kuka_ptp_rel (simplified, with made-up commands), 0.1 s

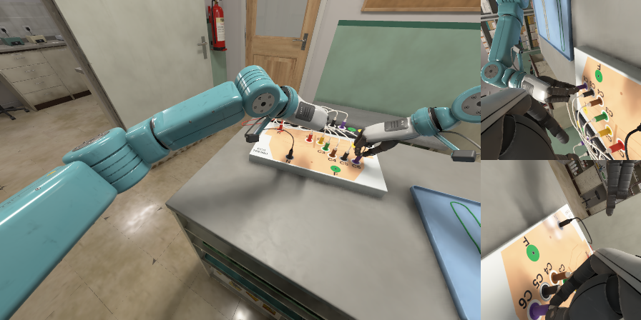R joints 66 65 -33 94 93 -75 -53, 571 -370 75, 29 -11 -95, 39 92 1, 0, tips 14 38 124, 17 55 125, 7 44 67. L joints 96 2 -69 81 65 -47 -53, 596 -182 163, 77 -32 -56, 38 92 0, 8, tips 15 -31 124, 16 -64 126, 6 -44 74. Torso joints 193. Base. Head 0 43. Camera 200 1 391, 73 0 -68, 0 -100 0

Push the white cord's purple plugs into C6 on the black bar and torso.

R: PTP_REL {A1 -0.28, A2 0.07, A3 0.01, A4 0.14, A5 -0.01, A6 0.24, A7 0.00}
R: SET_thumb({thumb_x -0.3, thumb_y -2.6, thumb_z 1.2})
R: SET_index({index_x -0.6, index_y 3.6, index_z 1.8})
R: SET_middle({middle_x 0.0, middle_y 0.1, middle_z -1.4})
L: PTP_REL {A1 0.01, A2 -0.07, A3 -0.01, A4 -0.14, A5 0.05, A6 0.02, A7 -0.08}
L: GRIP(7.9)
